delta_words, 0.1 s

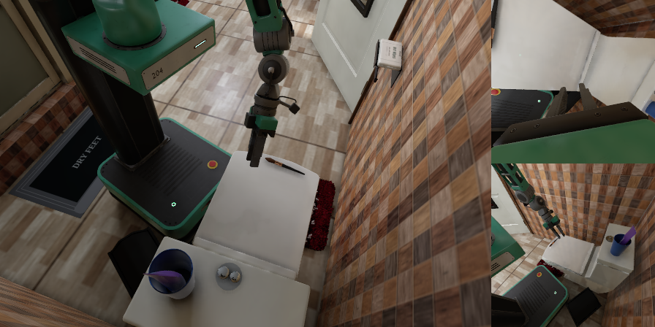R 44 673 481, -17 87 -47, 23 -43 -87, 29. Camera 1352, 3 82 57, 100 -3 0

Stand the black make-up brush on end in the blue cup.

R right 23 down 32 away 33 tipaway 5 cw 6 tipright 8
